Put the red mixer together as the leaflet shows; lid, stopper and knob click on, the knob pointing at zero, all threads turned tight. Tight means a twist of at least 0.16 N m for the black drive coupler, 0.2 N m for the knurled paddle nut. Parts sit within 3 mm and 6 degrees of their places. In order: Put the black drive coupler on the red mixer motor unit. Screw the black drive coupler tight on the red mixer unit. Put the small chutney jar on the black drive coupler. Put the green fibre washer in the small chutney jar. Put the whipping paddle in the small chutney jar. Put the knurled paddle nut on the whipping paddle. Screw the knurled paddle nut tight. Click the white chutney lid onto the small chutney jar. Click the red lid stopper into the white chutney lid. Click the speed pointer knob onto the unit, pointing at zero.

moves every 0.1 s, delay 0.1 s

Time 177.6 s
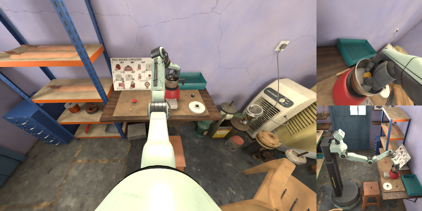C546 R524614432506600504586493550016t519539648i531573650m508575650r486551568e497601336 E500546

R500500500500519500500t499500500i500501500m500500501r500499500
R500500499499511500500t500499500m500501500r500499500
R500500499499504500500i500501500m500501500
Ri500501500
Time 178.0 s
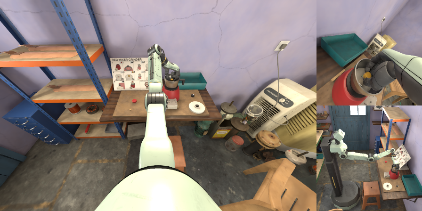C546 R524614432507600501597493522019t519537649i531574650m508576650r486551568e494589340 E500546

R500500500500500500500t500499500i500501500m500502500
Rt500496500i500504500m500504500
hold
Rm500502500r500500502
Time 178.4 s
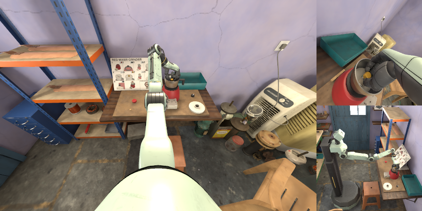C546 R524614432507600501597493522025t519534649i531577650m508579650r486551568e494588340 E500546

R500500500500495500500r500499506
R500501499500487500500i500501500r500497508
R500501499501479500500r500498508
R500501499501473499500r500499506
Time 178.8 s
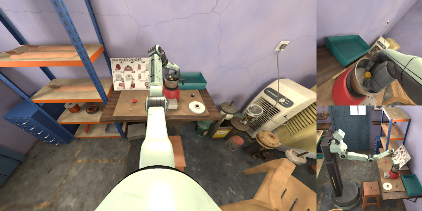C546 R524614432507600502593493535028t519533649i531579650m508580650r486548575e494593339 E500546

R501501498500470499500
R502501499500465500500
R502501499501461500500
R502501499502459500500
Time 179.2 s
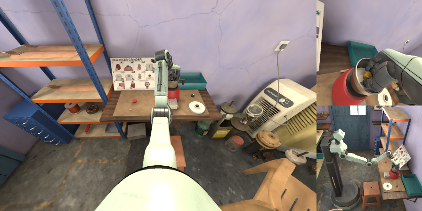C546 R524614432506600506564492576028t519533649i531580650m508580650r486548579e500608333 E500546

R501501499502459500500
R502501499501459501500r500500501
R502501500501460501500
R503500500501461502500
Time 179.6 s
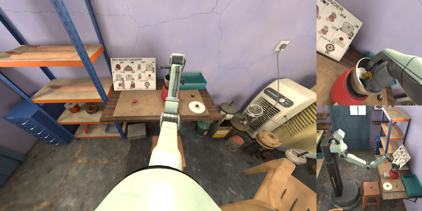C546 R525615431502599510507490599028t519533649i531580650m508580650r486548580e512614329 E500546

R502500500501461502500
R502500500501464502500
R502500501500469502500
R501500501500472502500t500501500i500498500m500498500
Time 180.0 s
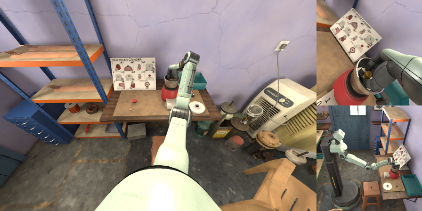C546 R525615432496599511452488587028t519533649i531580650m508580650r486548580e523606330 E500546

R501500500501477502500t500505500i500495500m500495500
R501500500500483501500i500495500m500495500
R501500500500491501500t500504500i500495500m500495500
R500499500500498501500t500504500i500496500m500496500
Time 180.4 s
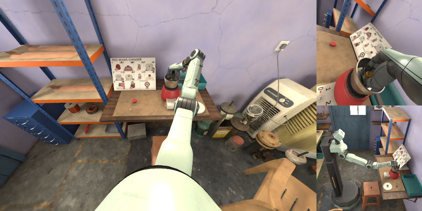C546 R525615432491599509427488567020t519537649i531576650m508575650r486548580e529592333 E500546

R500500499500507500500t500503499i499498499m500499499r500500499
R500500499500516500500t501507498i499497499m500497498r500500497
R499500499500522500500t501509497i499496498m500496497r500500496
R499500499500526500500m500495498r500500496
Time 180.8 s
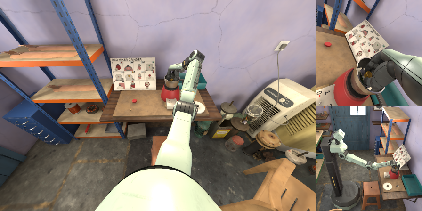C546 R525615432492599510439487578017t519538648i531575650m508575650r486548578e528597332 E500546

R498499499500527500500t501509498i499494498m500494498r500500496
R498499499500531500500r500500497
R498500499499536500500t502508498r500501497
R498500500499538499500i499495499r500501497
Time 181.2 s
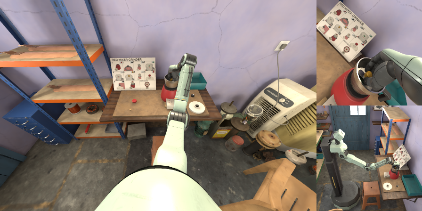C546 R525615431497599513480487597016t519539648i531574650m508575650r486548573e521611328 E500546

R498500500500538499500
R498500500500538499500r500501497
R498500500499539499500
R498500501499540499500
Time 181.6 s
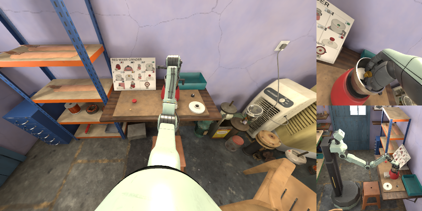C546 R525615432504599512538487591016t519539648i531574650m508574650r486550570e509616328 E500546

R498500501499539499500r500501498
R498500501499536498500
R498500501499533498500
R499499501499529499500t501505499i500498499m500497499
